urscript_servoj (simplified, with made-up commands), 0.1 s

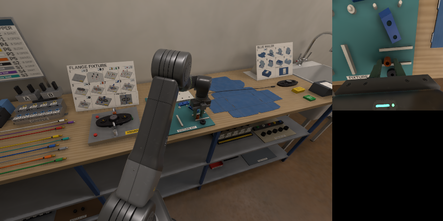R joints 49 53 61 0 66 -39, 418 -515 37, 0 0 -100, -17 -98 0, 34. Torso joints 454. Camera -92 -41 626, 69 -34 -63, -45 -89 0
servoj([0.8579, 0.9243, 1.0632, -0.0008, 1.1545, -0.6841])
rq_move(177)
set_torso([0.454])

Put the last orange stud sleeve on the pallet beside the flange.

servoj([0.8570, 0.9247, 1.0626, -0.0007, 1.1557, -0.6832])
rq_move(233)
